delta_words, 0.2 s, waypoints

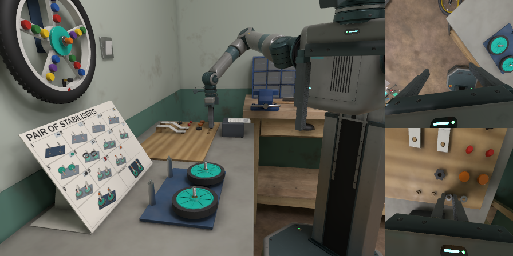R 89 414 1384, 0 100 0, 23 0 97, 23. L 243 137 402, 0 100 0, -72 0 70, 128. Base. Camera 442, -1 29 96, 100 4 0

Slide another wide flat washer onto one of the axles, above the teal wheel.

R left 1 up 26 near 1 close 5 L right 0 B500500500
